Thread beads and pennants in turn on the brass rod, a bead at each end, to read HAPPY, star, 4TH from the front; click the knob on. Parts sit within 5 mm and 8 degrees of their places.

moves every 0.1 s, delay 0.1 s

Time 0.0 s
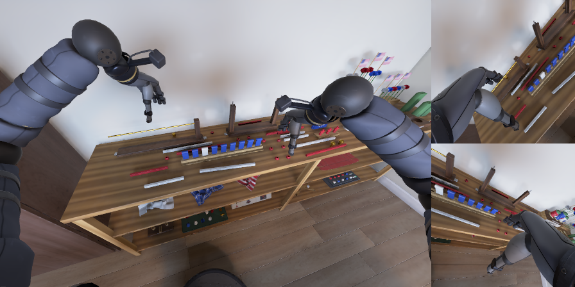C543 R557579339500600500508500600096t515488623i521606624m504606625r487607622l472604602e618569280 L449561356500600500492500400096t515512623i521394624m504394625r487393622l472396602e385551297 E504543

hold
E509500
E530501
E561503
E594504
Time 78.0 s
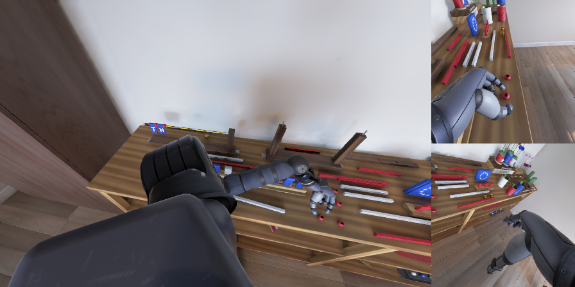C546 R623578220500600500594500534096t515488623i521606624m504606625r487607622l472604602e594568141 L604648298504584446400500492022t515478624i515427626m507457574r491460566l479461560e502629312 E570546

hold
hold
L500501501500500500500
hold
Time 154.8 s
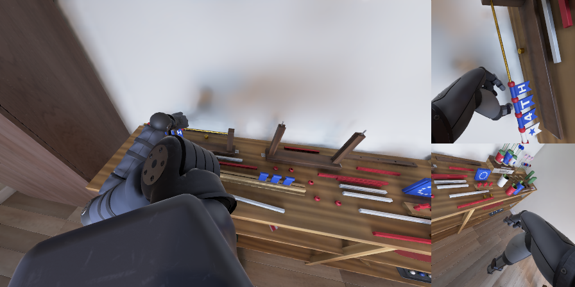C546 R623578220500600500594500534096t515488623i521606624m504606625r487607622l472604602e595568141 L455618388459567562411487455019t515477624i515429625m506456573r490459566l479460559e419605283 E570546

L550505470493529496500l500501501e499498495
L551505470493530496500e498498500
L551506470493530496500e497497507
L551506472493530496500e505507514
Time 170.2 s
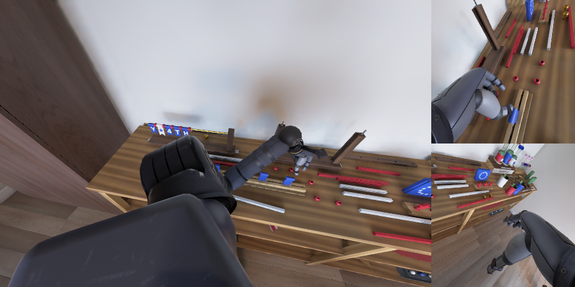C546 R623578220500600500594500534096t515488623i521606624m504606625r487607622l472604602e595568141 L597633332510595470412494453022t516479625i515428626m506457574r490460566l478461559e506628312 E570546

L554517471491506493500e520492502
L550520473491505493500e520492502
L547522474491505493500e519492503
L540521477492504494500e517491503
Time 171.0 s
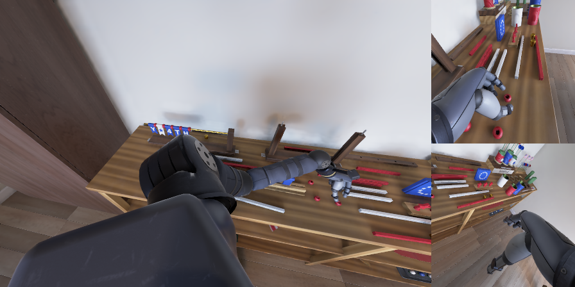C546 R623578220500600500594500534096t515488623i521606624m504606625r487607622l472604602e594568141 L631649312517584449406499466022t516479625i515428626m506457574r490460566l478461559e522620314 E570546

L502503500
hold
hold
L501507501
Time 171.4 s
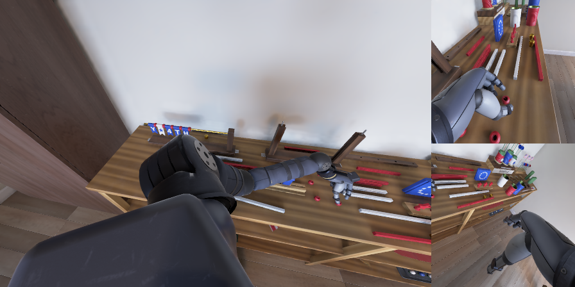C546 R623578220500600500594500534096t515488623i521606624m504606625r487607622l472604602e595568141 L632649312518584449406500467022t516479625i515428626m506457574r490460566l478461559e522620314 E570546

L503514501
L504516501499499500500e502497503
L503516501e501496507
L501514502e500497505
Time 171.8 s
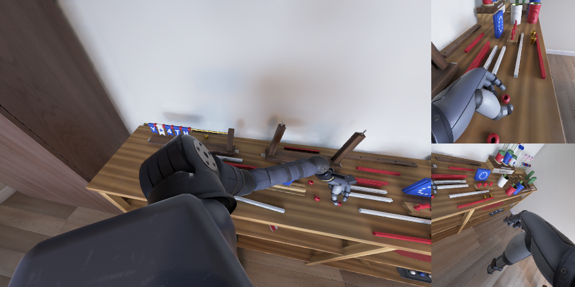C546 R623578220500600500594500534096t515488623i521606624m504606625r487607622l472604602e594568141 L633655312518584448406500466022t516479625i515428626m506457574r490460566l478461559e522620314 E570546

L500510501e501500500
L500505500e501500499
hold
Lt499500500
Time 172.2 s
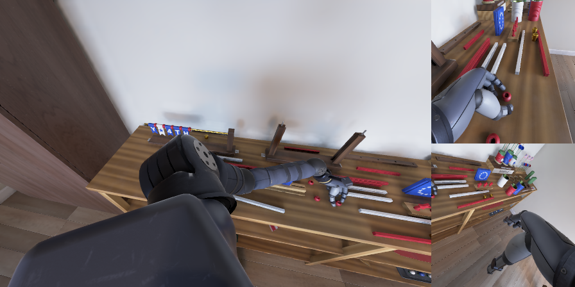C546 R623578220500600500594500534096t515488623i521606624m504606625r487607622l472604602e595568141 L633659312519583448406500466021t516479624i515428626m506457574r490460566l478461559e523619315 E570546

L500501500
Lt499496500i500505500
L501500500t499495500
L501499500i500506500
Lt500495500i500506500
Lt500495500i500506500
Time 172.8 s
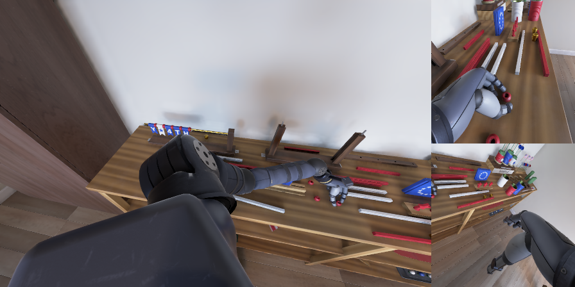C546 R623578220500600500594500534096t515488623i521606624m504606625r487607622l472604602e594568141 L634659312518584448406500466016t515475625i515432626m506457574r490460566l478461559e523619315 E570546

Lt500495500i500506500
Lt499495500i500506500
Lt500496499i500506499
Lt501490497i502512496m500500497r500499498l501500498
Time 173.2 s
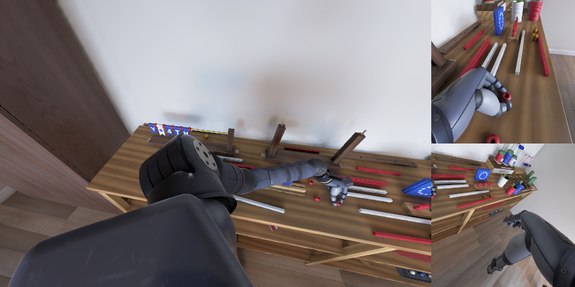C546 R623578220500600500594500534096t515488623i521606624m504606625r487607622l472604602e594568141 L634659312519583448406500466010t515471625i515437627m506457574r490460566l478461559e523619315 E570546

Lt502483494i503517493r500500497
Lt502482494m500500497l501500497
Lt502480494i503517494m500500497r500500497
Lm500500497r500500497l501500498
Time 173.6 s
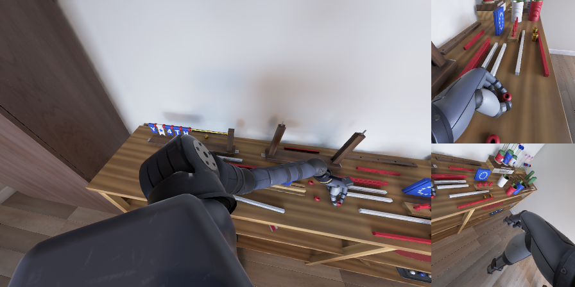C546 R623578220500600500594500534096t515488623i521606624m504606625r487607622l472604602e594568141 L634659312519584448406500466008t515470624i516439625m506457571r490460563l479461557e523619315 E570546

Lm500500497l501500498
Lt502482495i502518494m500500497r500500497l500500498
L499499500
L497494501501500501500m500500497r500499497l500500498
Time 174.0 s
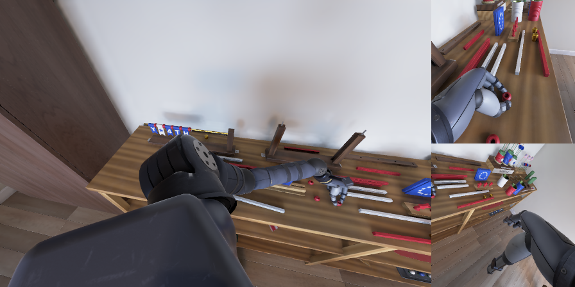C546 R623578220500600500594500534096t515488623i521606624m504606625r487607622l472604602e594568141 L634659312519583448406500466008t515470624i516438626m506457568r490460561l479460555e523619315 E570546

L493487503
L486481506501499502500m500500497r500499498l500499498
L478477510502499503500
L470473514503499503500
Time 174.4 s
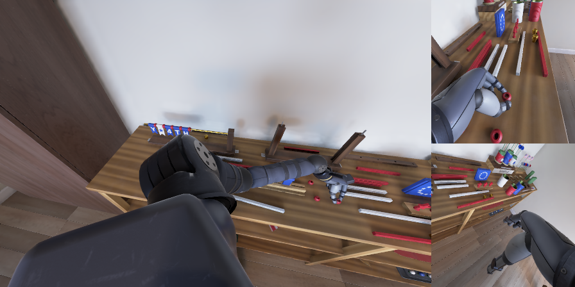C546 R623578220500600500594500534096t515488623i521606624m504606625r487607622l472604602e594568141 L629652314517585450406498465008t515470624i515438626m506456565r490459557l478460552e518620319 E570546

L462471517503498504500t503482494m500499499r500499499l500499499
L454471520503497506500
L448473523503497507500
L446477524504497507500m500499499r499499499
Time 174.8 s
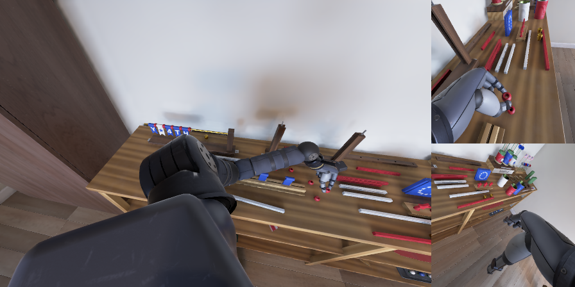C546 R623578220500600500594500534096t515488623i521606624m504606625r487607622l472604602e594568141 L611640323513589455408494461008t516470624i515438626m506456563r490458556l478459551e503620328 E570546

L445480524504497508500
L444481525504497509500
L444483525504497509500
L443484525504497509500
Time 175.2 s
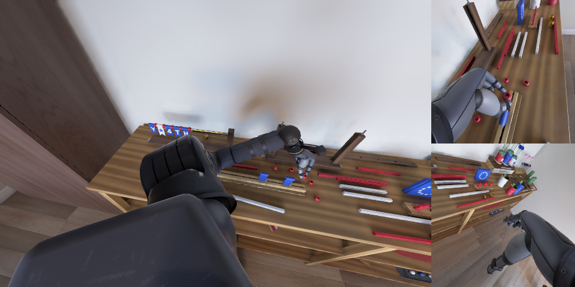C546 R623578220500600500594500534096t515488623i521606624m504606625r487607622l472604602e594568141 L586631334505592462412487455008t516470624i515438626m506455562r490458556l478459551e486615338 E570546

L443485525505497509500
L443486524505497510500e460482513
L443487524505496510500e461482509
L443488525506496511500e461482506
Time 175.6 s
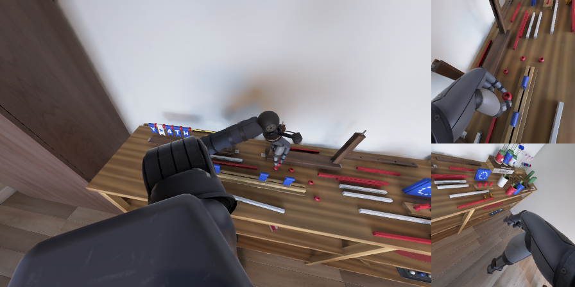C546 R624578220500600500594500534096t515488623i521606624m504606625r487607622l472604602e595568141 L564625344496595469416480450008t516470624i515438626m506455562r489458556l478459551e472609343 E570546

L442489525506496511500e463484501
L442490525506496511500t500483494i503519493r500499500e464486497
L441491524506496512500e462479498
L441491524506496512500e458472497
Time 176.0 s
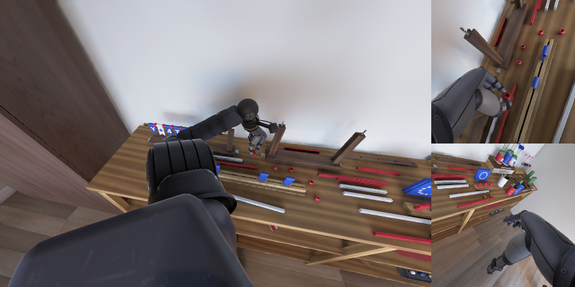C546 R623578220500600500594500534096t515488623i521606624m504606625r487607622l472604602e595568141 L535620356482596478424472441009t516470624i515438626m506455562r490457556l478459551e451600343 E570546

L442491524506496512500e460471494
L442491525506495512500e464474491
L442491525506495512500e467479487
L442491524507496512500e473488483
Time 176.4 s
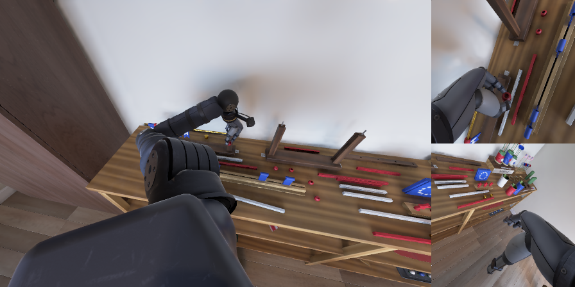C546 R623578220500600500594500534096t515488623i521606624m504606625r487607622l472604602e595568141 L509616367467593485434466433009t515470624i515438626m506455562r490457556l478459551e434589339 E570546

L441492524507496513500e477495481
L440493524506495512500t502482495
L440493524506495512500e483501479
L440495524507495512500
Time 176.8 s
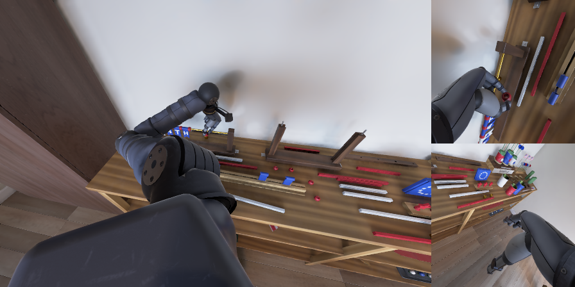C546 R623578220500600500594500534096t515488623i521606624m504606625r487607622l472604602e595568141 L482612378452587491445462425009t515470624i515438626m506455562r490457556l478459551e425589330 E570546

L440497524507495512500
L439498524507496511500e486498479
L439499524507496511500e491506479
L439501524506496511500e497514481
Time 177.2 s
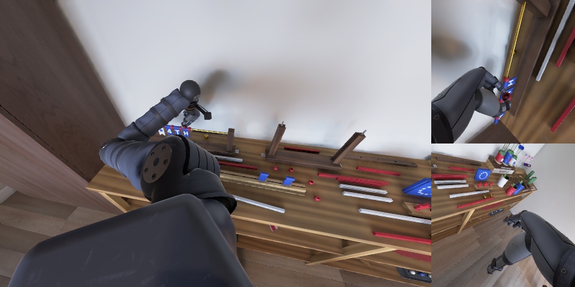C546 R623578220500600500594500534096t515488623i521606624m504606625r487607622l472604602e595568141 L456610389438579496457463418009t515470624i515438626m506455562r490457556l478459551e419589321 E570546

L439503524506496510500e502519483
L439507523506496510500e502517485
L439509523507496510500e503515487
L440511523507497509500e507518490
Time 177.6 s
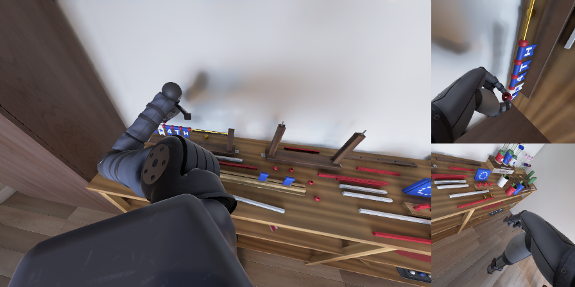C546 R623578220500600500594500534096t515488623i521606624m504606625r487607622l472604602e594568141 L429611399428569499468465412009t515470624i515438626m506455562r490457556l478459551e420596314 E570546

L441514522506497509500e505512493
L444519521506497509500e500504494
L448522520506497508500
L456524516505497507500
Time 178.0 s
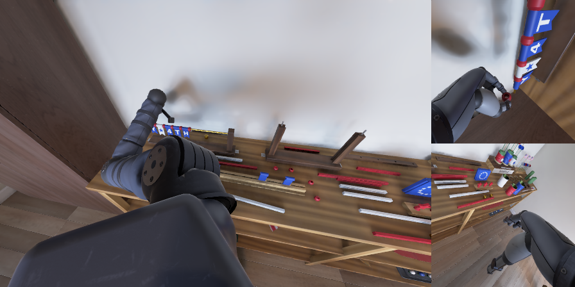C546 R623578220500600500594500534096t515488623i521606624m504606625r487607622l472604602e595568141 L404617409419559501477470407009t515470624i515438626m506455562r490457556l478459551e422599313 E570546

L466523513504498506500
L476521509504499504500t503482495i503518494
L485518506503500503500
L492512502
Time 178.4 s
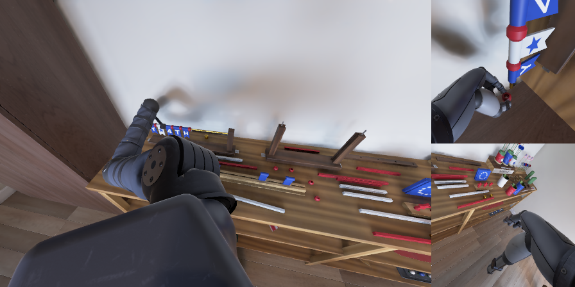C546 R623578220500600500594500534096t515488623i521606624m504606625r487607622l472604602e595568141 L392624414416554501482473405009t515470624i515438626m506455562r490457556l478459551e423600313 E570546

hold
hold
L500500500
L501500500
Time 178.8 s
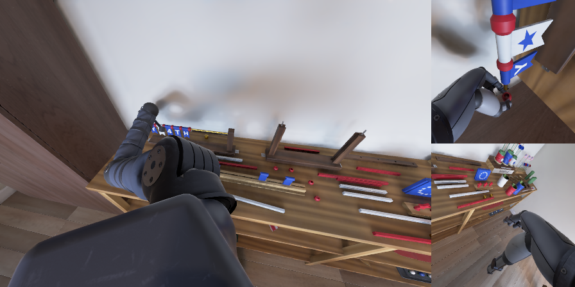C546 R623578220500600500594500534096t515488623i521606624m504606625r487607622l472604602e595568141 L390627415415552502482474405009t516470625i515438626m506455562r490457556l478459551e423601313 E570546

L508499499
L516499498500499500500
L516499498
L513500498
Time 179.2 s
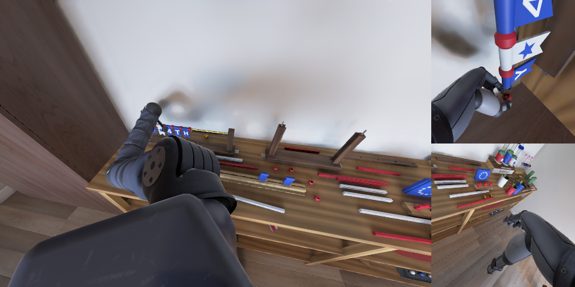C546 R623578220500600500594500534096t515488623i521606624m504606625r487607622l472604602e595568141 L394627415415552501483474405009t516470625i515438626m506455562r490457556l478459551e424601313 E570546

L510500498
L510500498
L515500497
L519500497
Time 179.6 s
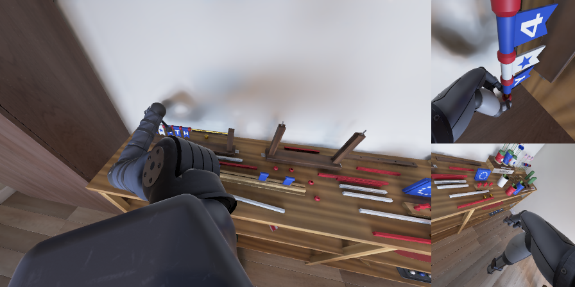C546 R623578220500600500594500534096t515488623i521606624m504606625r487607622l472604602e595568141 L399627414415552501483474405009t516470625i515438626m506455562r490457556l478459551e425603313 E570546

L518500497
L514500497
L508500498
hold
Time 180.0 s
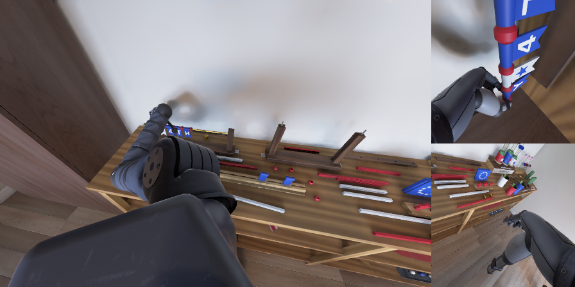C546 R623578220500600500594500534096t515488623i521606624m504606625r487607622l472604602e594568141 L406627412415552501483474405009t516470625i515438626m506455562r490457556l478459551e426605313 E570546

hold
L500499501t500486496i502514495
Lt500495499i501505499
L500498500t500501500i500499500
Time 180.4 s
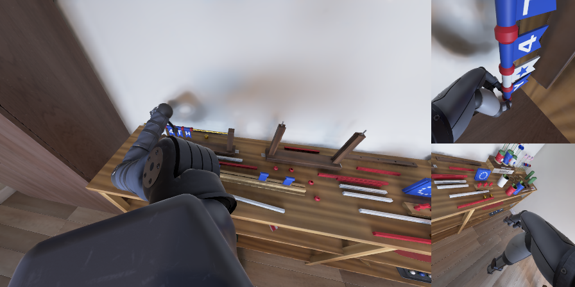C546 R623578220500600500594500534096t515488623i521606624m504606625r487607622l472604602e595568141 L406627412415552501483474405009t516470625i515438626m506455562r490457556l478459551e426605313 E570546

L500497500500501500500t500502500i500498500
L503493500499503500500t500503500i499497500
L507489499498506500500t500504500i499496500
L512487497497510500500t500506500i500493500m500501505r500502503l500501501
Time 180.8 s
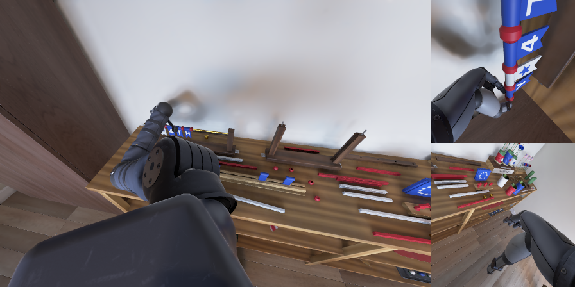C546 R623578220500600500594500534096t515488623i521606624m504606625r487607622l472604602e595568141 L408625412415552503480473406013t516473625i515435626m506455562r490457556l478459551e426604313 E570546

L516486495496513499500m500501504r501503504l501502505
L519485492495517499500m500501508r500501505l501501504
L523485489493520500500t499500500m500500506r500501503l501501503e491495488
L526486486492524500500m500500506r500500502l500500502e494499486
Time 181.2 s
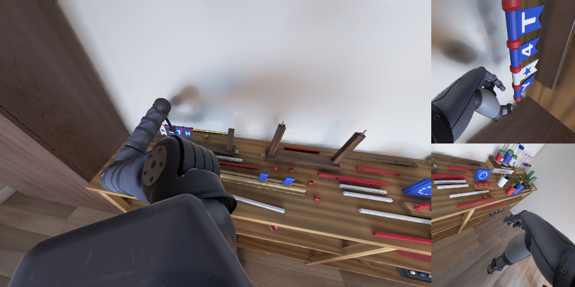C546 R623578220500600500594500534096t515488623i521606624m504606625r487607622l472604602e595568141 L415619410418553519459467415020t515478625i515429626m506456569r490459561l478460555e422601309 E570546

L529488483491527500500m500500502r500500502e496502485
L529491480491528500500m500500502r500500502l500500502e497503485
L528493478491528500500m500500502r500500502e499505486
L528494476491529500500r500500502l501500502e500504487
